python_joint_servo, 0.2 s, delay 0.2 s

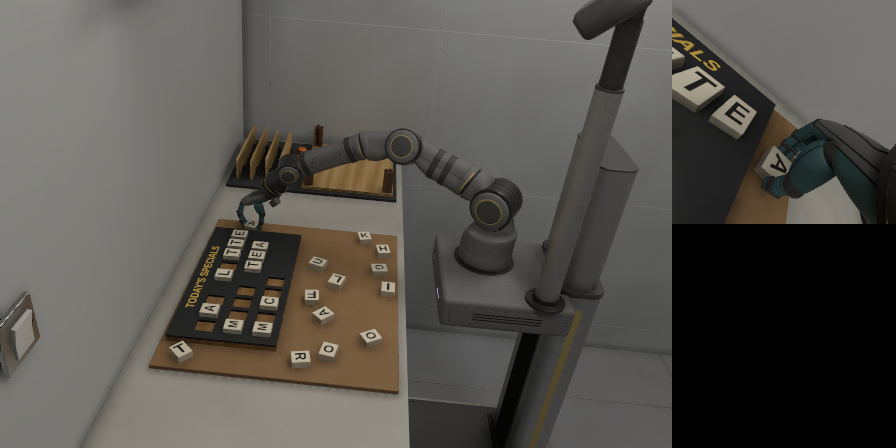R joints 28 66 27 55 -39 28 19, 684 -153 29, 0 0 -100, 97 -24 0, 31, tips 13 16 105, 18 60 106, 4 60 106. Torso joints 573. Base. Camera 394 1312 939, 3 -86 -52, -100 -7 6
arm.servo_j([0.493, 1.145, 0.466, 0.967, -0.684, 0.493, 0.323])
arm.gripper.move(0.031)
arm.move_thumb(0.013, 0.016, 0.105)
arm.move_index(0.018, 0.060, 0.106)
arm.move_middle(0.004, 0.060, 0.106)
torso.move(0.573)
base.move(0.000, 0.000, 0.000)

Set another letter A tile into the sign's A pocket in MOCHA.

arm.servo_j([0.513, 1.095, 0.498, 0.993, -0.667, 0.523, 0.284])
arm.gripper.move(0.014)
arm.move_thumb(0.015, 0.041, 0.096)
arm.move_index(0.017, 0.043, 0.100)
arm.move_middle(0.004, 0.052, 0.102)
